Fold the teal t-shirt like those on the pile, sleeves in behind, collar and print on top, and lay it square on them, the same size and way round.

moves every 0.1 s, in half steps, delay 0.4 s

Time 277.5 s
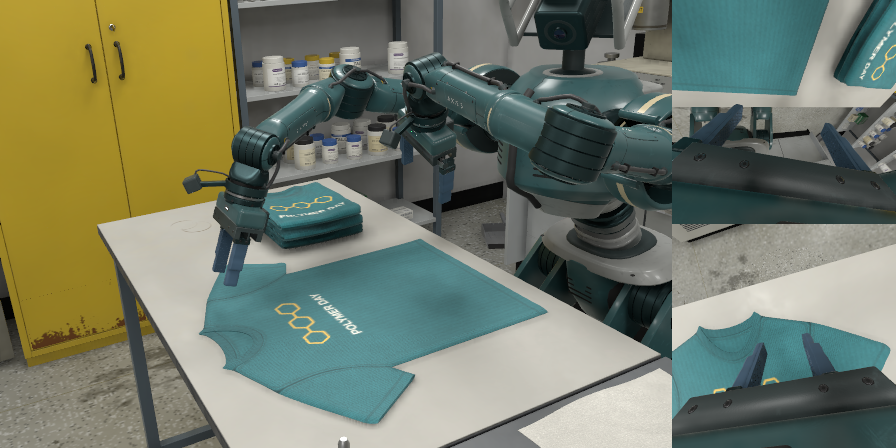C522 R447629508469594485455500589050e501568581 L535603548504592538456467584110e567562460

L508520496479498503500e499466538
L506516494482498502500e500472532
L503514495486498503500e502476526
L503510495489498502500e502482518
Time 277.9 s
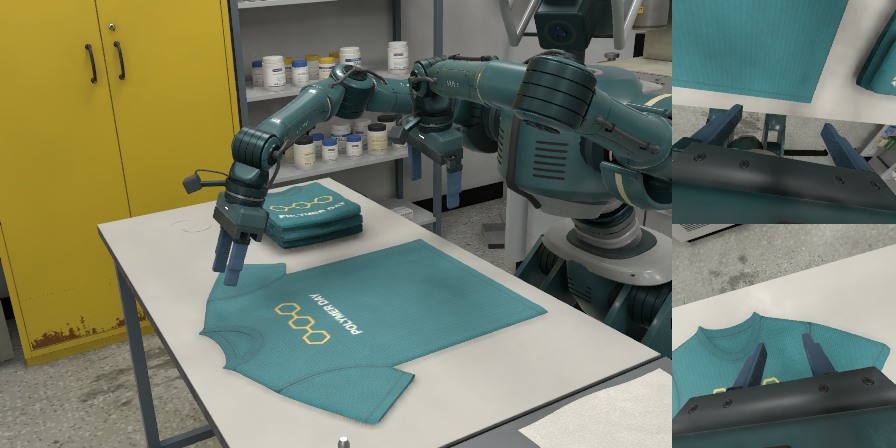C522 R447629508469594485455500589050e501568581 L539610551503598517457486589110e565550471

L502506497e499492512
hold
L500500500500500500500
L500500500
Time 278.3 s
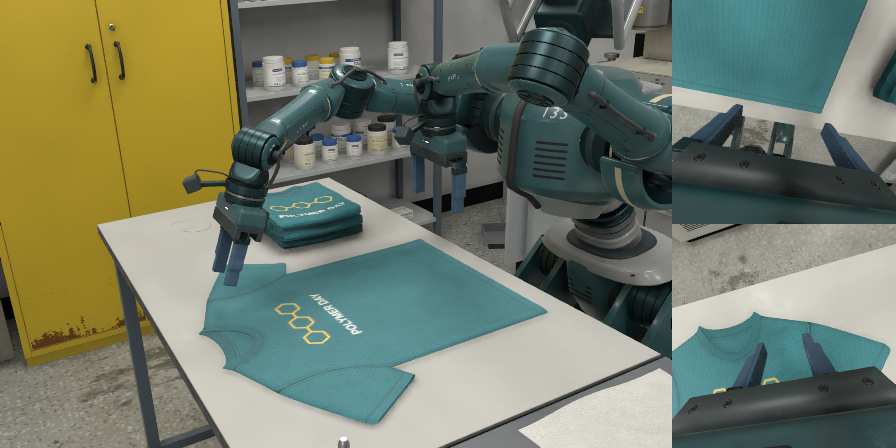C522 R447629508469594485455500589050e501567581 L541614550501600503455498589110e565543478

hold
hold
R498510499 L498526511500500500460
R495520497 L495554521500500500460
R493524496 L494562523500500500460
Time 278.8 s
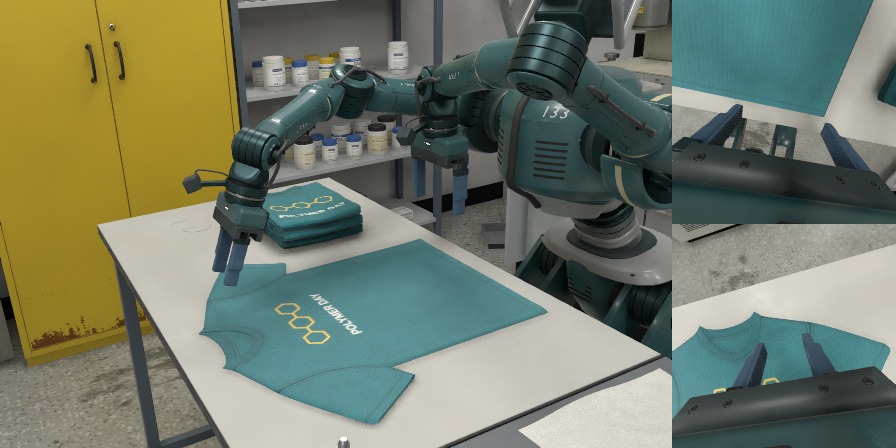C522 R447629508469594485455500589050e501567581 L541615549500600500455500589110e565542480

R495520497 L495554518500500500460
R498520496 L496548517500500500462
R497520498 L497546515e484512523
R497518498 L498540511e488510518
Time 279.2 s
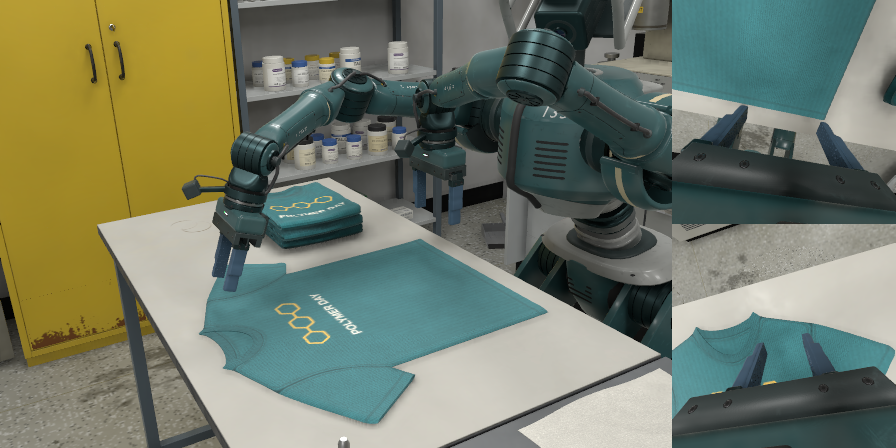C522 R446632507469594485455500589050e501569580 L540623552500600500455500589093e562544482

R499514497 L498530506
R499514497 L499526502
R498512499 L502524501
R499512502 L502520501
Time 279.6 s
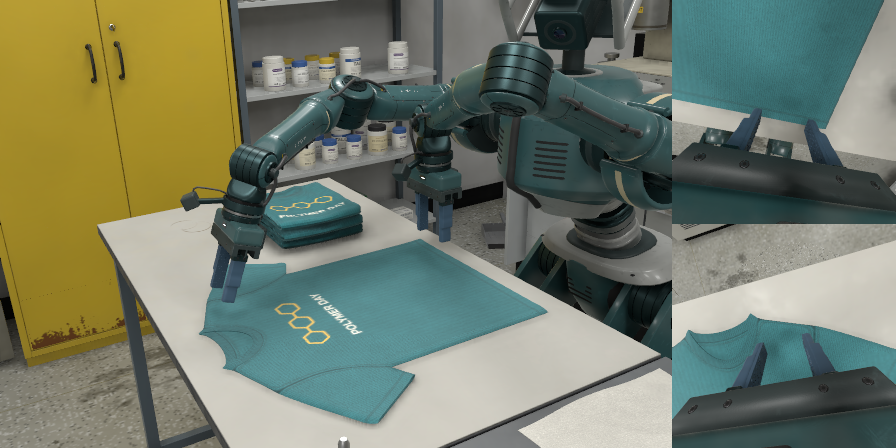C522 R446636507469594485455500589050e501572579 L540633556501600500455500589057e557549488

R500512500 L500518500
R500512500 L498516499
R500510500 L500514500
R500508500 L500508500
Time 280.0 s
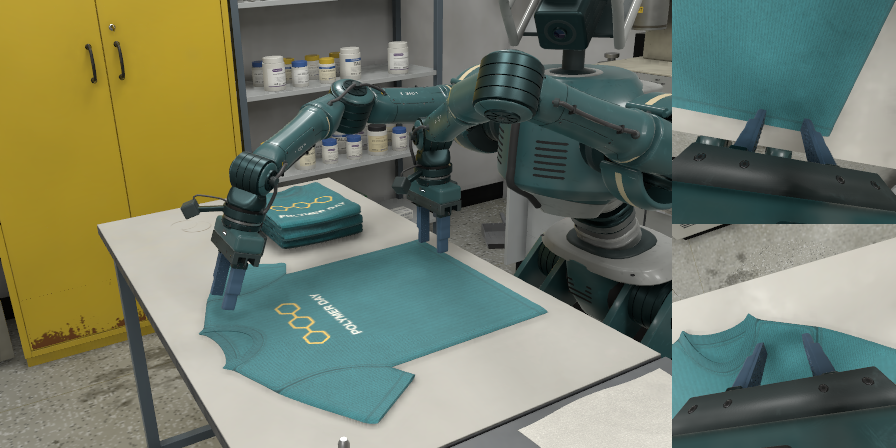C522 R446639506469594485455500589050e501574578 L540639556500600500455500589050e555552489

R500506500 L500506500
hold
hold
hold
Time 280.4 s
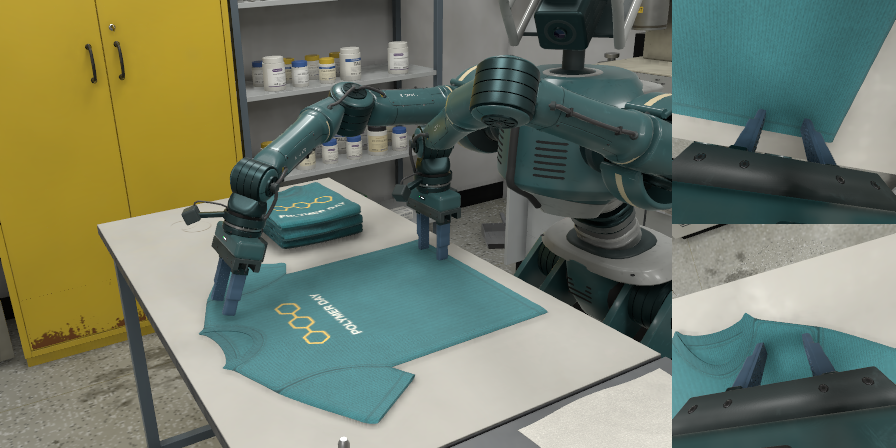C522 R446641506469594485455500589050e501575578 L540642556500600500455500589050e554553490

hold
R500504500 L500504500
R500506500 L500506500
R500506500 L500506500
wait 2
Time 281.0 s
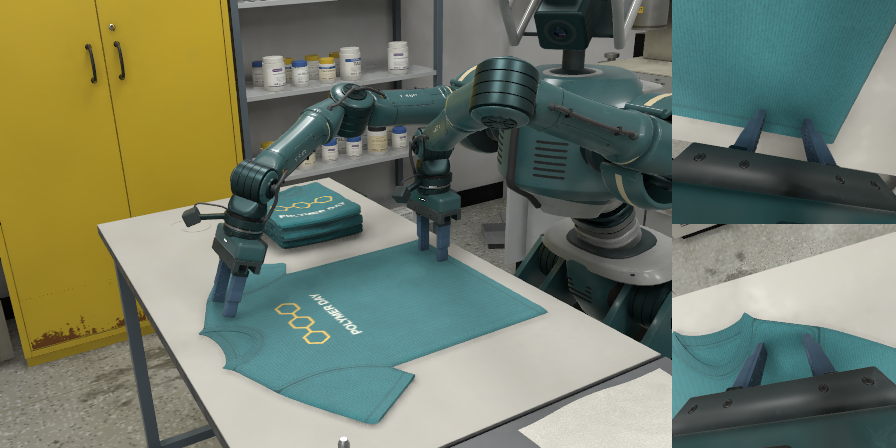C522 R446642506469594485455500589050e501576578 L540643556500600500455500589050e554554490

hold
hold
R500502500
R500504500
hold
R499504502
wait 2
R500504500500500500490 L500504500500500500490
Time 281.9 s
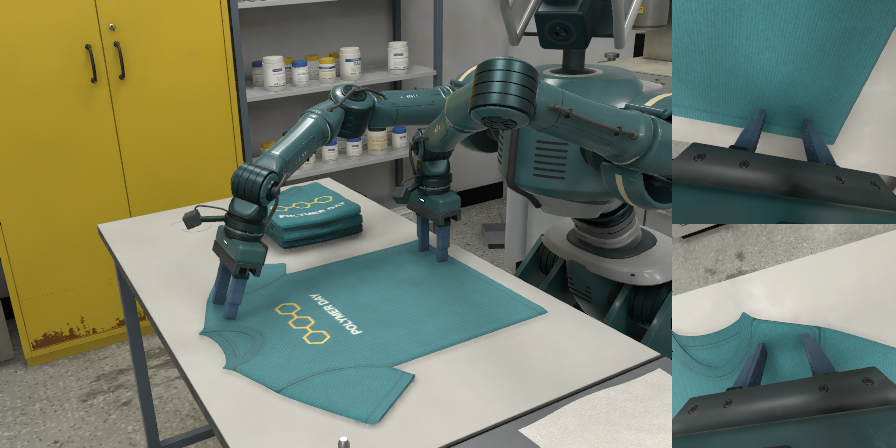C522 R446643506469594485455500589050e501576578 L540643556500600500455500589050e554554490

R500504500500500500490 L500504500500500500490
R499504502500500500490 L500504500500500500490
R499504502501500498490 L500504500500500500490
R499504502501500498490 L500504500500500500490
R500504500500500500490 L500504500500500500490
R500504500500500500490 L500504500500500500490
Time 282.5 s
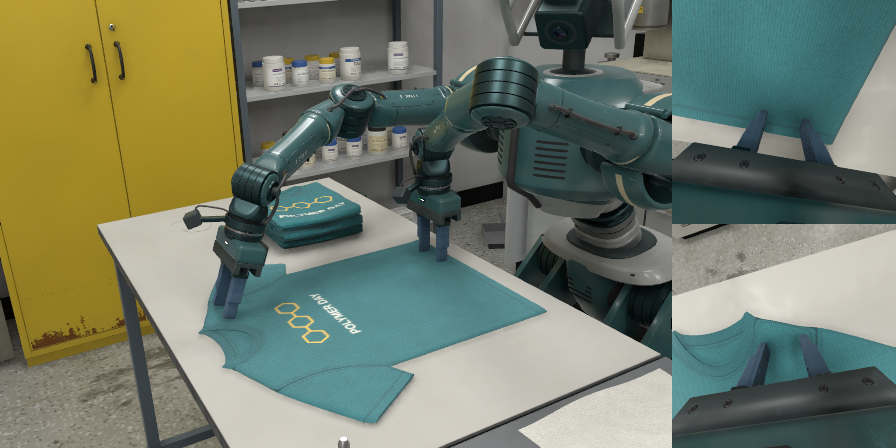C522 R446643506469594484455500589041e501576578 L540643556500600500454500589042e554554490

R500504500502500501490 L500504500500500500490
R500504500502500501491 L501504498500500500490
R500504500500500500494 L501504498500500500493
L500504500500500500494
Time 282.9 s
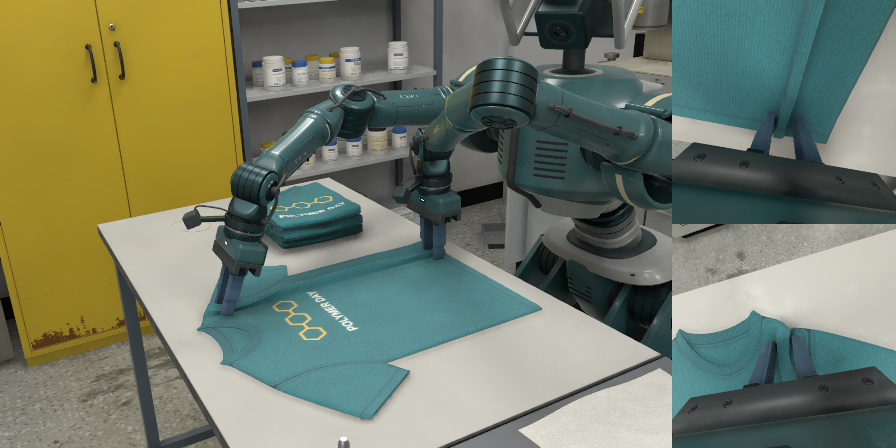C522 R446643506470594484455500589021e501576578 L540643556500600500454500589023e554554490

hold
hold
hold
R497504501501500498490 L500504500500502500490
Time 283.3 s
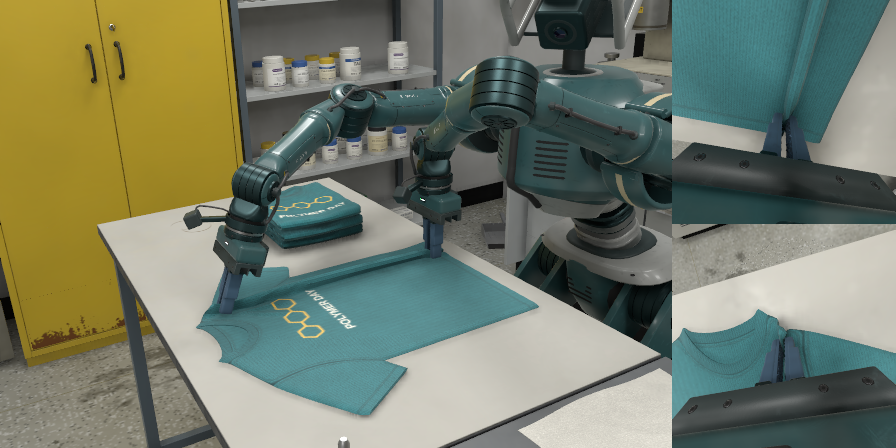C522 R446643506469594484455500589005e501576578 L540643556500600500454500589005e554554490

hold
R500504500500500500500
hold
hold
hold
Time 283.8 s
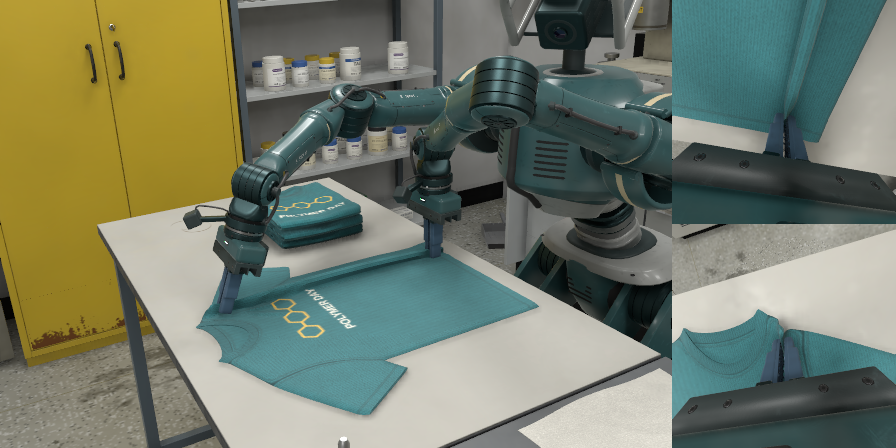C522 R446643506470594484455500589004e501576578 L540643556500600500455500589004e554554490

R499494497498500499500 L502494497
R503482492496500499500 L504482491
R505474489496500499500 L505476489
R506472487496500499500 L508474488
R507472486496500499500 L509472487
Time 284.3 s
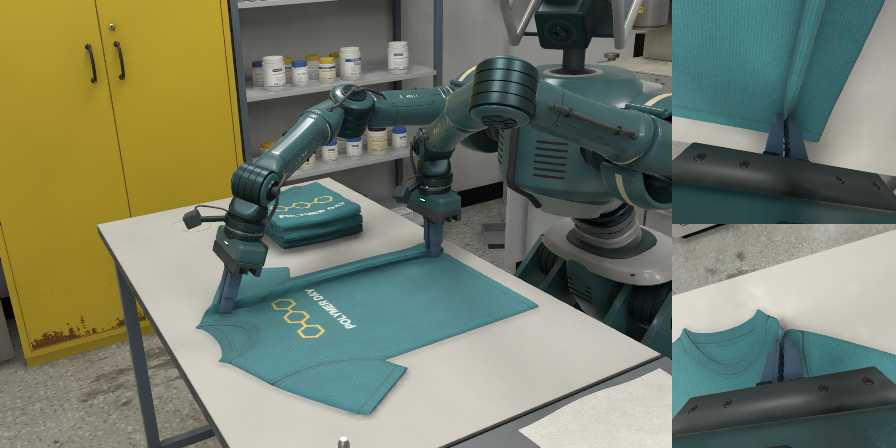C522 R446643506469594484455500589004e501576578 L540643556500600500455500589004e554554490

R507472486496500499500 L507470486
R508470484496500499500 L508470484
R510468482496500499500 L510470482e520480482
R511468481494500498500 L510468482e521480480
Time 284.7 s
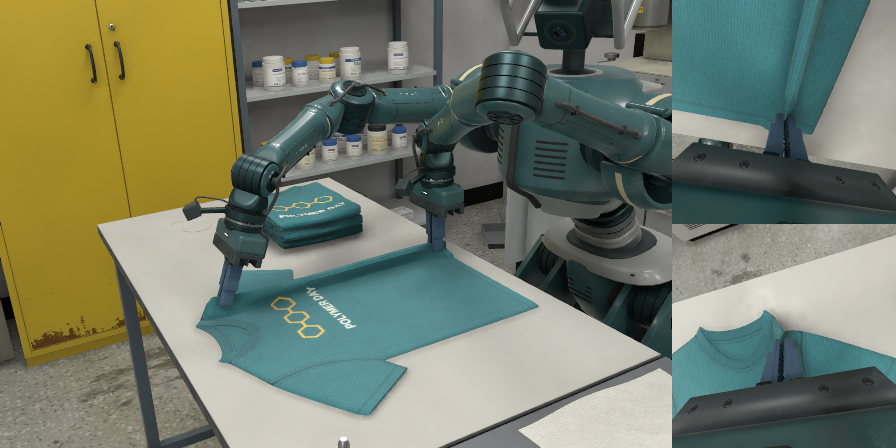C522 R447638504470594481455503589004e501574578 L541638554500600500455500589004e556551487

R511468481491500499500 L511466481e521484476
R510466478488502499500 L513466477e523484472
R512466475488502499500 L514466476e526484472
R513464473491500499500 L513464473e529484471
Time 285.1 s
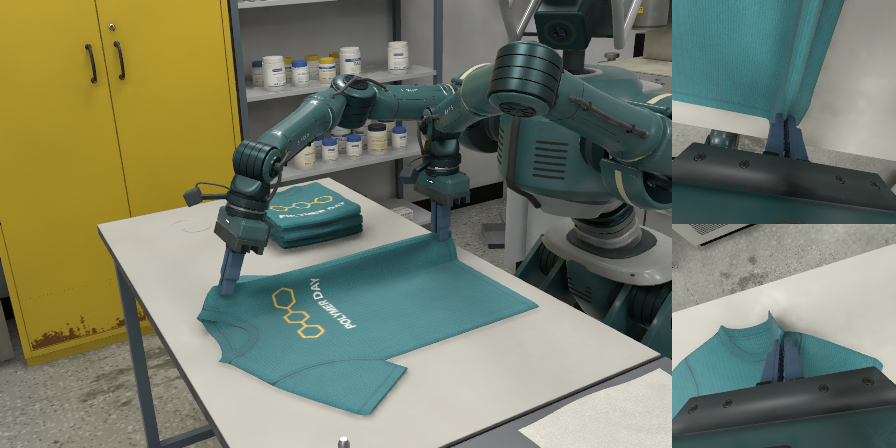C522 R449632501471593478455506589004e502571578 L543632550499600500455500589004e560547483

R516464470491500499500 L516464472e530486470
R517462468488500499500 L518462469501500498500e532488466
R517462468488502499500 L518462466
R516460465490502500500 L518462466
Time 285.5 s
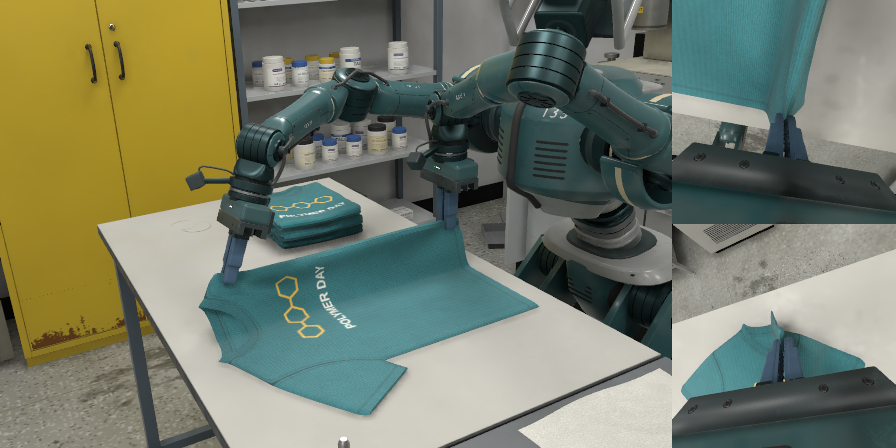C522 R451624496471591472456513589004e503568578 L545624546499600500455500589004e565544477

R519460462490500500500 L519462465
R521460461491500499500 L521458461
R521458459489500498500 L522458460
R522456457488500499500 L522456457
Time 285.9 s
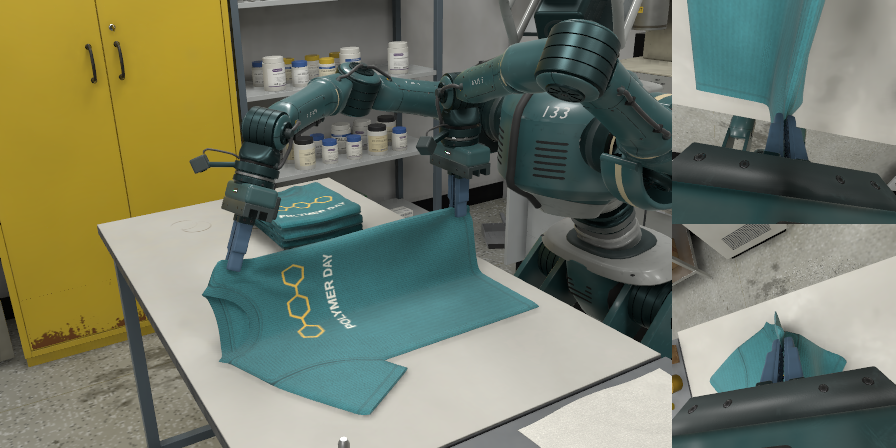C522 R455616489472589465456521587004e504565576 L549616539500600500455499589004e573541469

R522456457490502500500 L524456458
R524454454490502500500 L525456456
R523456455490500500500 L523458455
R513474473493500500500 L515474471
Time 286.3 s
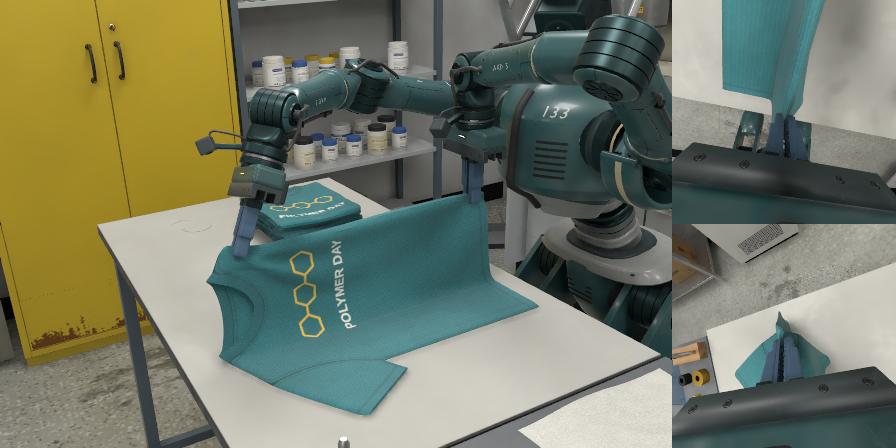C522 R459607480472587459457527586004e508563570 L553607530500600500455499589004e582540461

R504492491 L506492492
R498500499 Le504492505
hold
hold
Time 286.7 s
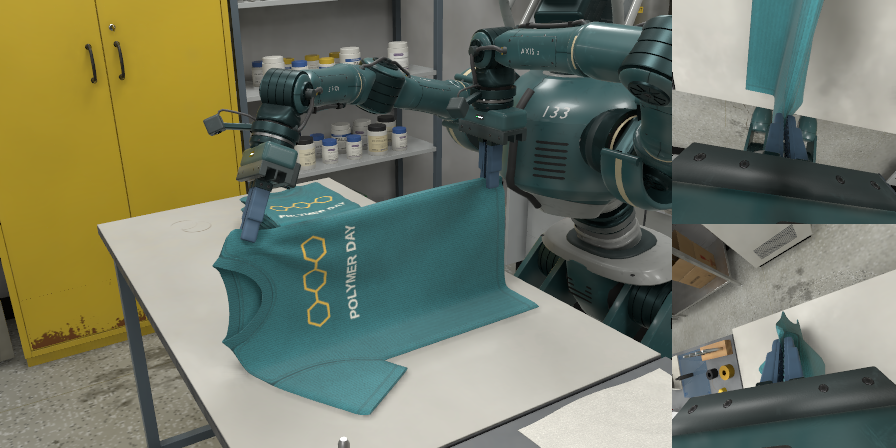C522 R464597470472583452457533584004e515562562 L558597520500600500455500589004e593540453

hold
hold
hold
R498500499
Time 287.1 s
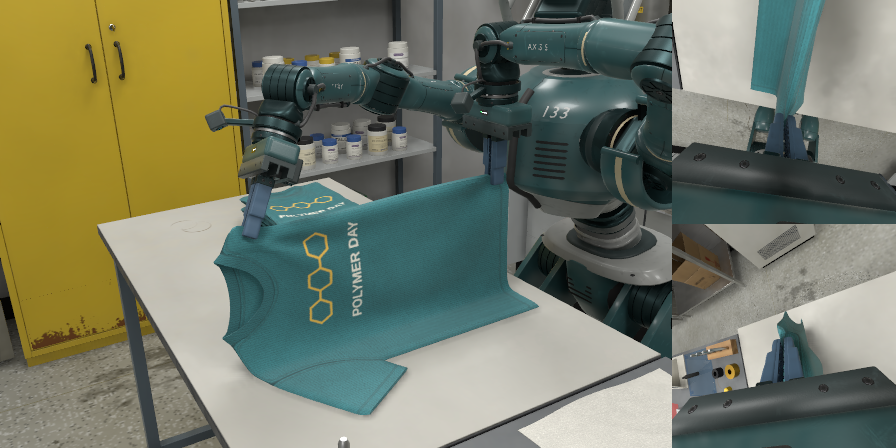C522 R465596469472583451457534584004e516562561 L559596519500600500455500589004e595539453

hold
hold
hold
hold
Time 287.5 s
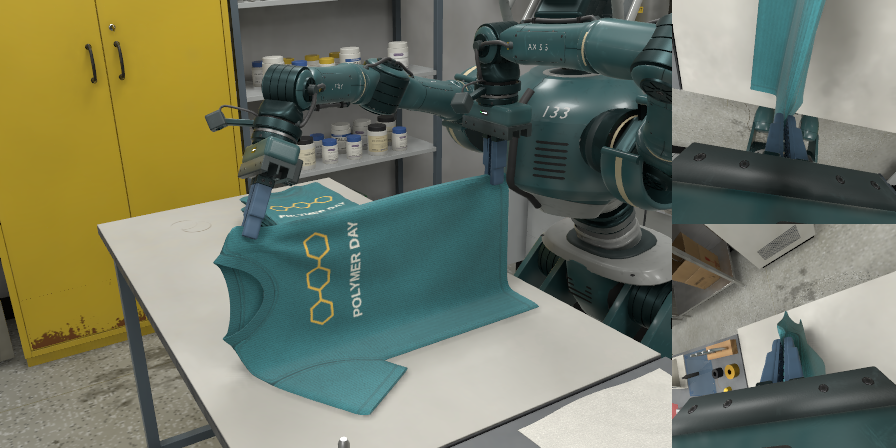C522 R465596469472583452457534584004e516562561 L559596519500600500455500589004e595539453

hold
hold
hold
hold
hold
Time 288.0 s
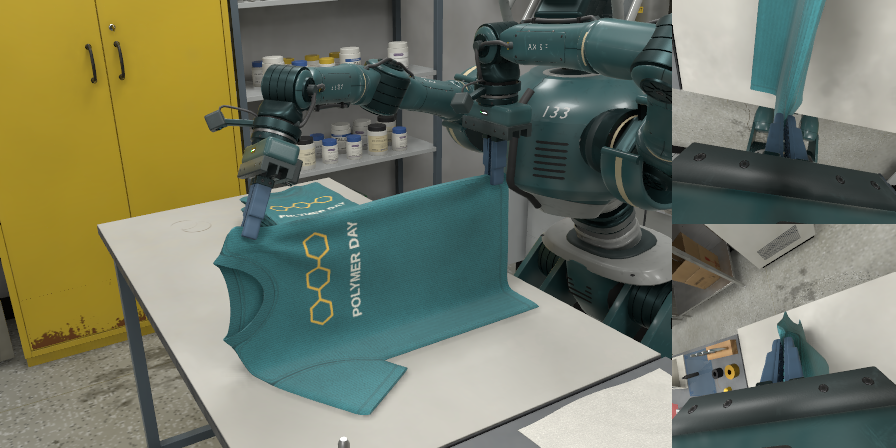C522 R465596469472583452457534584004e516562561 L559596519500600500455500589004e595539453

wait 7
R499502502 L499502502
R494512508 L494512508
R489522517501500498500 L490522518
R487528523 L489528524
R489526524 L489530524
R488528525 L487530523
R486528524501500498500 L486530524
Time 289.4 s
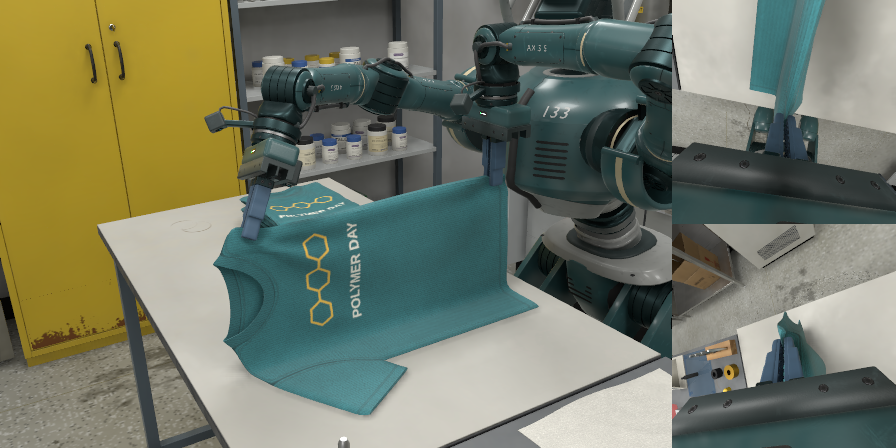C522 R464597470472583452457534584004e515562562 L558597520500600500455500589004e594539453

R485530526 L485530529
R485532529501498498500 L485532529
R483532532 L484532530
R483534532499500497500e481502528 L483532532
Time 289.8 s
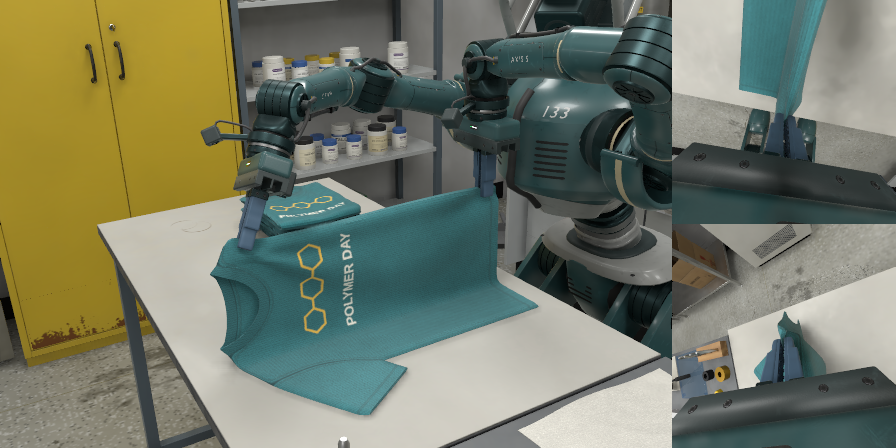C522 R462603475472583452458534584004e509563569 L556603525500600500455500589004e587540457

R483534532501500496500e485504526 L482532534
R482532534e484508528 L482532534
R481532535501498498500e483512529 L482532534
R482532534501498498500e483518529 L482532534
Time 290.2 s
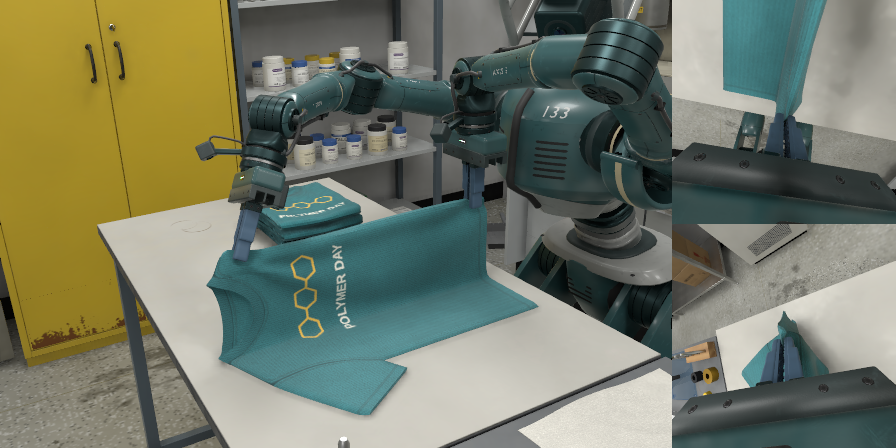C522 R458610482474584453457534584004e504565576 L552610531500600500455500589004e579541462

R483532532e485514526 L482532534
R482530534501500498500e488510525 L482530534
R484528535502500497500e488516525 L482530534
R482530534e489516524 L482528534
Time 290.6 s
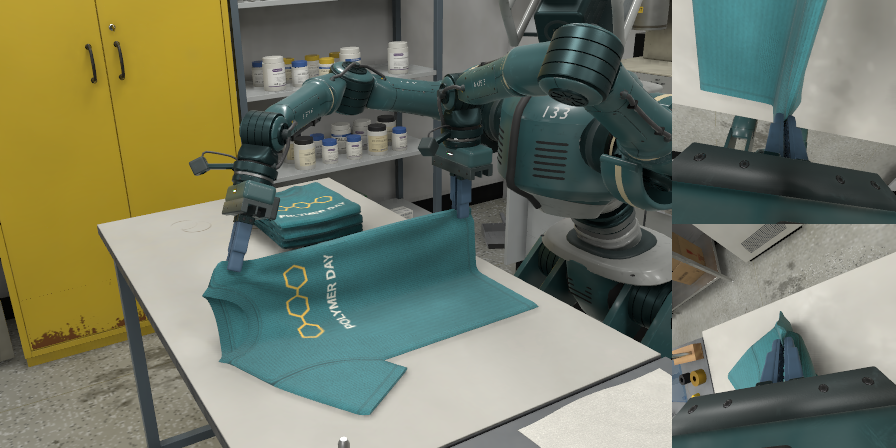C522 R454617489476585453457534584004e501566583 L548618539500600500455500589004e571542470

R483530532501498498500 L483528532
R483524532502498497500 L483526532e479508539
R484522530 L484522530e480508537
R484522530499500497500 L485520529
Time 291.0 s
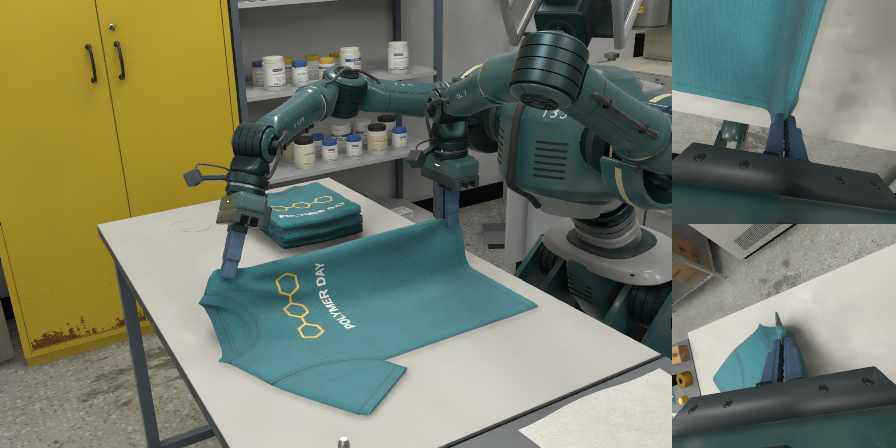C522 R451624497478586454458534584004e498570588 L545625547500600500455500589004e564545478

R485522529499498497500 L485520529
R487520527502498497500 L485520526
R488516525 L486518524
R486514524501500498500 L489516524
